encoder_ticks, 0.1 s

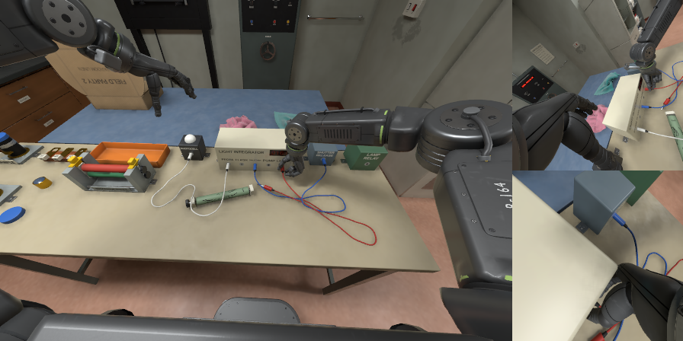R joints 100 24 -118 84 100 -68 149, 558 -82 44, 4 57 -82, -2 -82 -58, 24, tips 13 21 104, 20 58 105, 5 58 105, -8 34 54, -18 33 49. L joints -38 123 54 102 120 -52 -1, 526 217 316, 4 -8 -100, -78 61 -8, 81, tips 13 10 103, 18 -89 104, 3 -90 105, -11 -90 102, -24 -88 86. Torso joints 714. Base. Camera 132 4 522, 66 3 -75, 4 -100 0
3187,2321,703,3005,3187,1273,3741,24,13,21,104,20,58,105,5,58,105,-8,34,54,-18,33,49,1611,3450,2663,3207,3408,1452,2037,81,13,10,103,18,-89,104,3,-90,105,-11,-90,102,-24,-88,86,714,0,0,2048

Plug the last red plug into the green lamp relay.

3187,2321,703,3005,3187,1273,3741,26,13,20,104,20,59,106,5,58,105,-8,34,56,-17,33,49,1611,3450,2663,3206,3408,1452,2037,81,13,10,103,18,-89,104,3,-90,105,-11,-90,102,-24,-88,86,714,0,0,2048
